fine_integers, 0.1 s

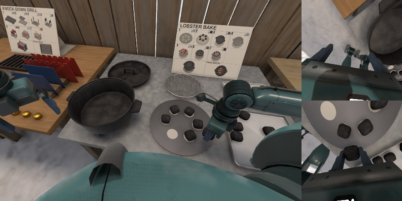R 266 -291 83, 0 0 -100, 64 -77 0, 43. L 391 266 208, 1 0 -100, 29 -96 1, 110. Base. Camera 105 -20 526, 64 -16 -75, -25 -97 0
26599,-29053,8336,-29552,-10594,70,4264,39123,26646,20837,31022,4624,130,11000,0,0,0

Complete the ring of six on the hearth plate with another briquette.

29506,-24118,8336,-29687,-10206,69,3264,39165,26655,20789,31017,4626,121,11000,1,-7,1
